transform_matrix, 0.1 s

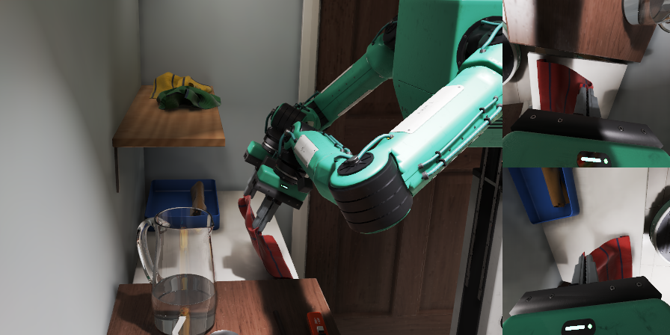R 498 -141 142, 45 -1 -89, -89 0 -45, 3. L 498 65 142, 45 0 -89, 89 0 45, 2. Base. Camera 639 1175 618, -10 -95 -30, -99 10 2
right matrix: -0.003 -0.895 0.446 0.498 -1.000 -0.002 -0.009 -0.141 0.009 -0.446 -0.895 0.142; gripper: 0.003
left matrix: -0.006 0.893 0.450 0.498 1.000 0.005 0.003 0.065 0.001 0.450 -0.893 0.142; gripper: 0.002
base: 0.000 0.000 0.000

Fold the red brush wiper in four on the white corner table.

right matrix: -0.008 -0.899 0.437 0.518 -1.000 0.003 -0.011 -0.141 0.009 -0.437 -0.899 0.126; gripper: 0.004
left matrix: -0.005 0.898 0.441 0.518 1.000 0.004 0.003 0.065 0.001 0.441 -0.898 0.125; gripper: 0.003
